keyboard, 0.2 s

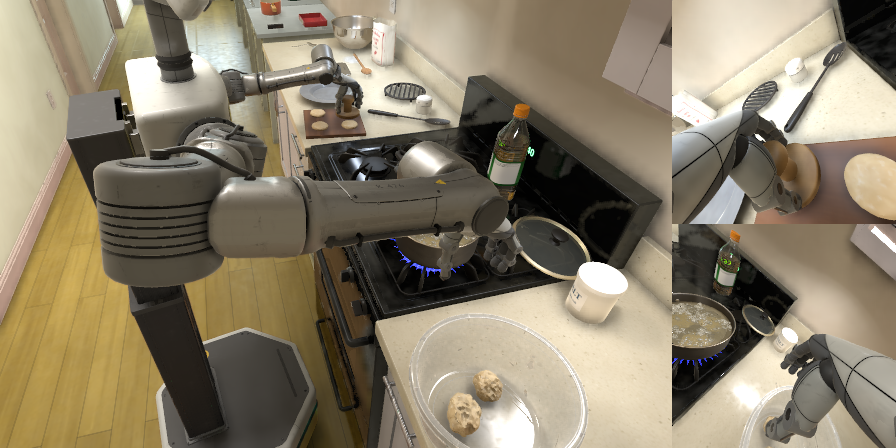R 221 511 522, 0 100 0, 94 0 35, 77, tips 11 4 134, 25 98 136, 6 98 135, -11 98 131. L 48 720 1590, 0 100 0, -79 0 -61, 74, tips 11 -7 134, 25 -96 135, 6 -99 134, -11 -92 131. Base. Camera 1701, 0 63 77, 100 0 0

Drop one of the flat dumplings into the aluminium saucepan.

R> x1 L> r13 x5 thumb 0 -3 0 middle 0 2 1
